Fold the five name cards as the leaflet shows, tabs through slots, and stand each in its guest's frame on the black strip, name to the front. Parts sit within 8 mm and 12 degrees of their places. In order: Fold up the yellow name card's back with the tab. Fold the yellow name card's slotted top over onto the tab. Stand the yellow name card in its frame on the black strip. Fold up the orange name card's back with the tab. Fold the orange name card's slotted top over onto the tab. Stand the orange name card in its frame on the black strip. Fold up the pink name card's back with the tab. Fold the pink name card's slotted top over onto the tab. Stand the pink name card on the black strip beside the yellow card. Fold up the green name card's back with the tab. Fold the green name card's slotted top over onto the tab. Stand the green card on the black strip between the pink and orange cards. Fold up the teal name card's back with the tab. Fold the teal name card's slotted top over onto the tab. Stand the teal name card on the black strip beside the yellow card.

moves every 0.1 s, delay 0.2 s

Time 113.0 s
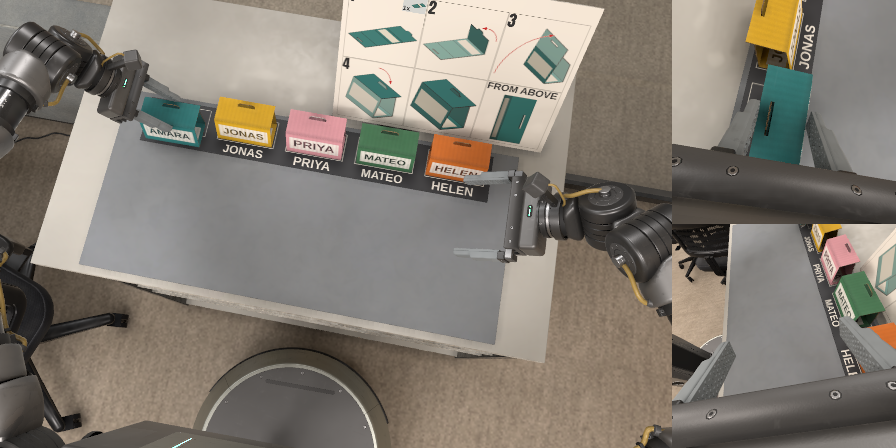C576 R549730304420558515519500598110e620681229 L422759364561578488481499402050e374683304

hold
hold
L500500500
hold
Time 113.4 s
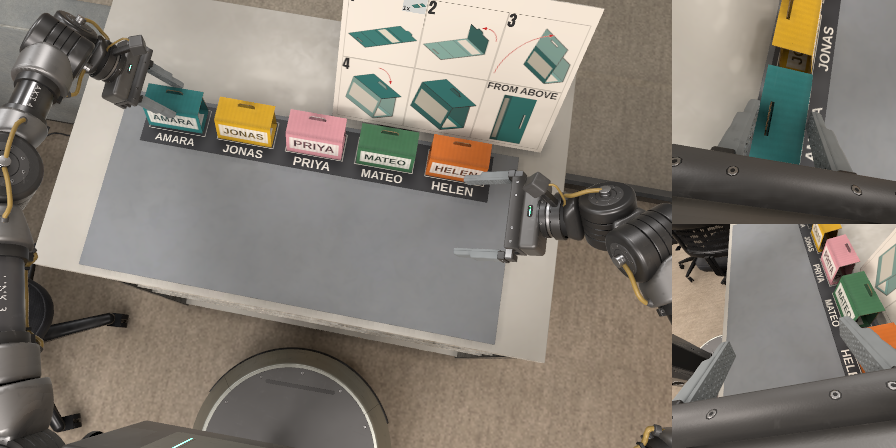C576 R549729304420558515519500598110e620681229 L423760369561578488481500402050e386687307

hold
L500502500
L500505500500500501500
L500507500
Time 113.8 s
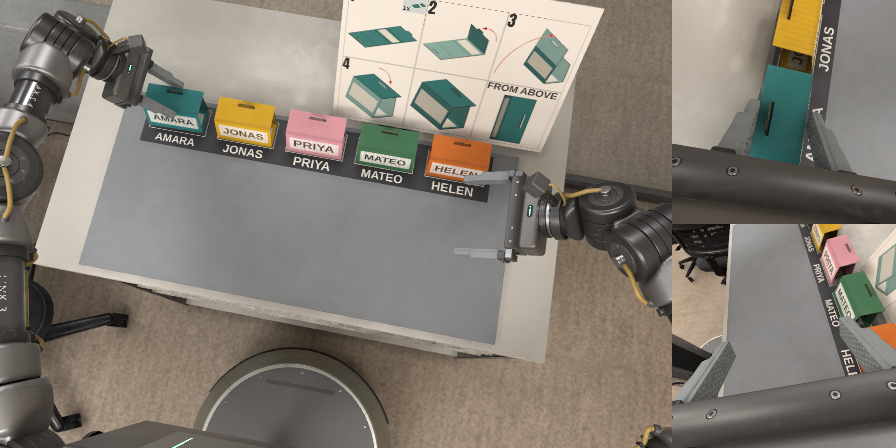C576 R550730304420558515519500598110e620681229 L423760369561578488481500402050e386687307

L501506500500500500518
L501504500
L500501500
hold
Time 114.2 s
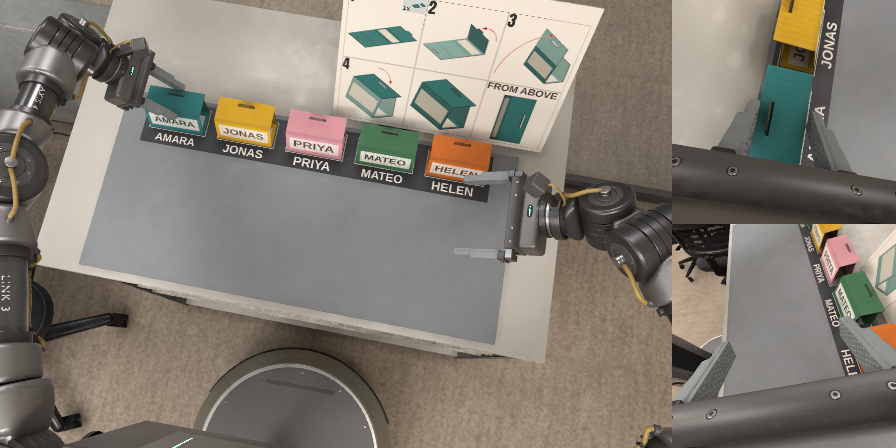C576 R549730304420558515519500598110e620681229 L423763369561579488481500402052e387689307

hold
hold
R500500499 L500489500
L500479498
L498475493
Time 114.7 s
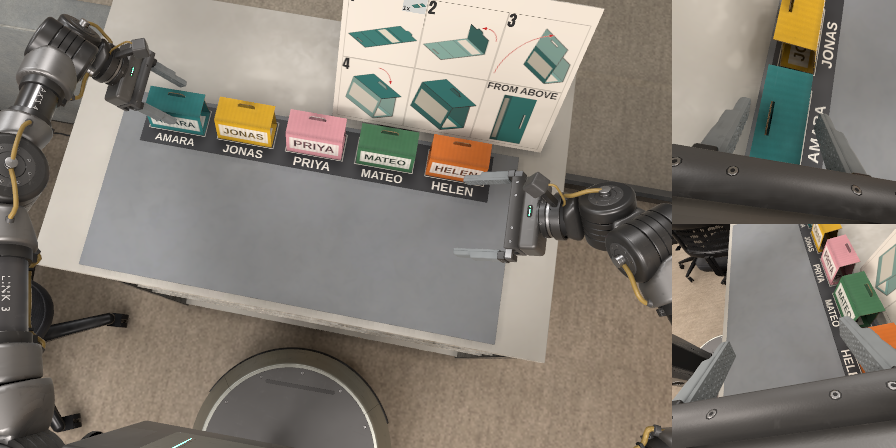C576 R549729304420558515519500598110e620681229 L423763369561579488481500402068e387689307

L496477484500500500540
L494474473500500498540
R499499500 L492470463499500495540
L489465452498501490537
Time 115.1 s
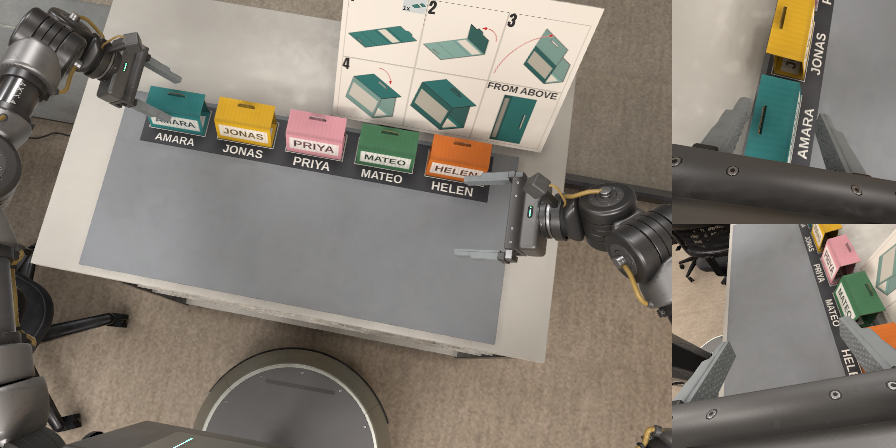C576 R550730304420557515519500598110e620681229 L422754366561579489481500402068e380681306

R499499499 L487463445497501487500
L487464444496500486500
L488467447496500486500
L491475458497501488500
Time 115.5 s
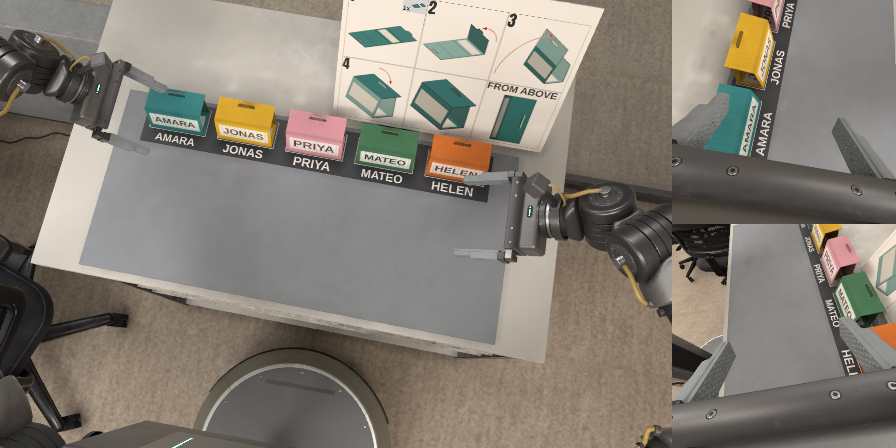C576 R549729304420557515519500598110e620681229 L419741348569571487481501402110e354674294

L494483470498501491500
L497491485
hold
L500500499499500499500
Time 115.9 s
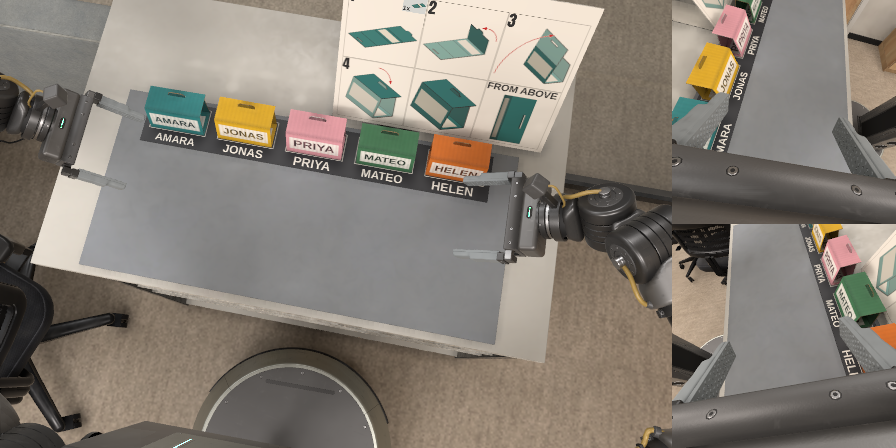C576 R549729304420558515519500598110e620681229 L415730331579559485481501402110e335677279

hold
L500500500
hold
hold
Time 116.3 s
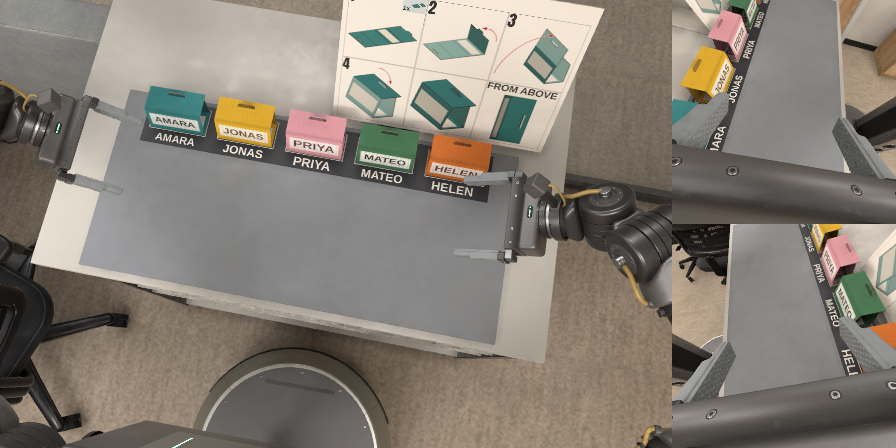C576 R549729304420558515519500598110e620681229 L415729329580558485481500402110e334678278

R500499499
R500499499
hold
hold
hold
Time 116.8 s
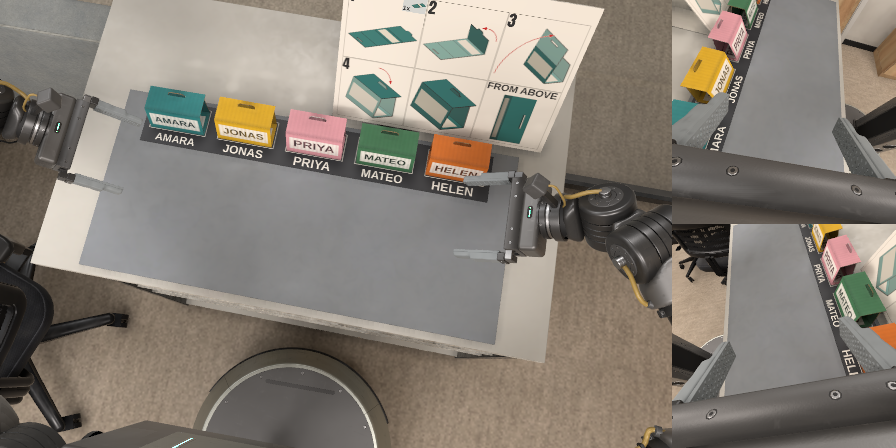C576 R549729304420558515519500598110e620681228 L415729330580557485481500402110e334678278

hold
hold
hold
hold
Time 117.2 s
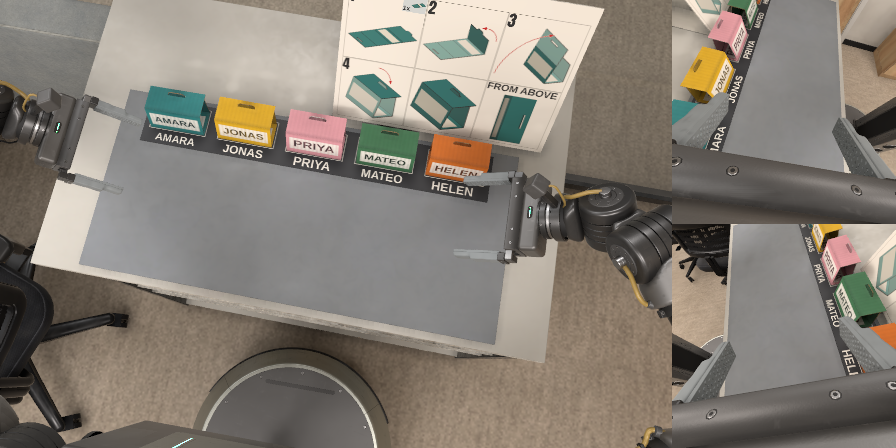C576 R549729304420558515519500598110e620681228 L415729330580557485481500402110e334678278

hold
hold
hold
hold
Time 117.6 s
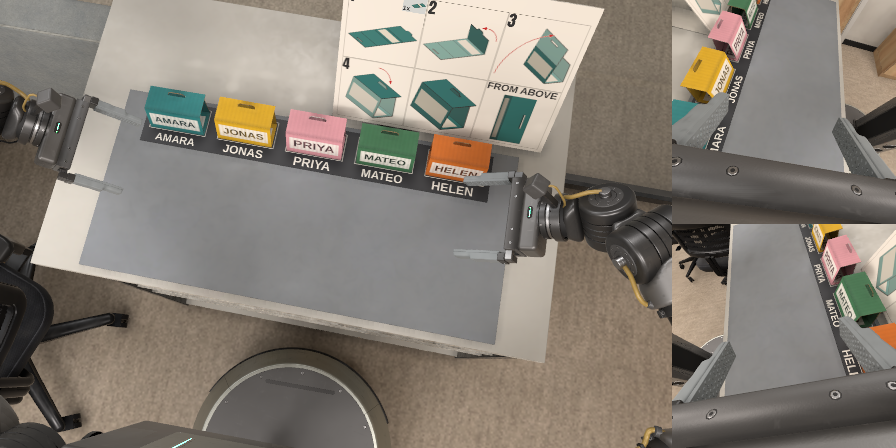C576 R549729304420558515519500598110e620681228 L415729330580557485481500402110e334678278

done
